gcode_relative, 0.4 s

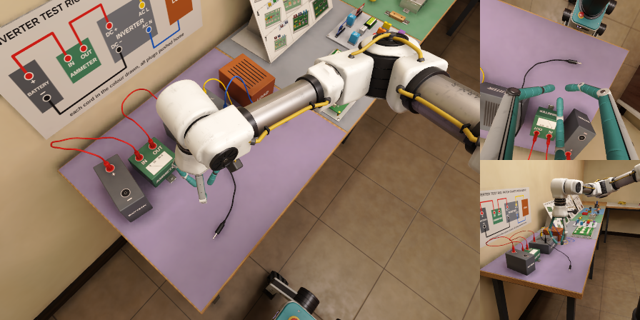R 503 -80 144, 0 0 -100, 19 98 0, 25, tips 0 -19 199, 16 10 199, -16 9 200. Base. Camera 267 91 819, 28 -37 -88, -76 -65 3

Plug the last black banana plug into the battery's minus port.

G91 G1 X-35.1 Y28.2 Z-44.3 A-0.2 B-0.1 C29.9 S25.8
